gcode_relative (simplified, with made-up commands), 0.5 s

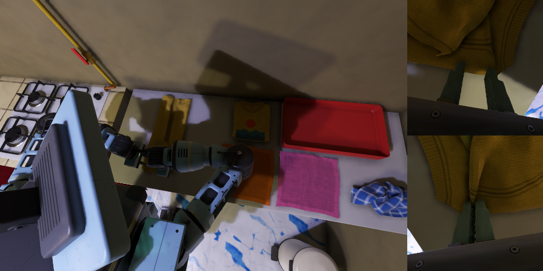R 329 -106 17, 1 1 -100, 100 -3 1, 4. L 343 32 39, -1 1 -100, -100 4 1, 28. Base. Camera 197 -385 898, 33 16 -93, 16 -98 -11

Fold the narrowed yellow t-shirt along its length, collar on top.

T1 G91 G1 X0.0 Y0.0 Z0.0 A0.0 B0.0 C0.0 S5.9
T2 G91 G1 X1.3 Y0.6 Z-2.6 A-0.4 B-0.2 C0.0 S38.0
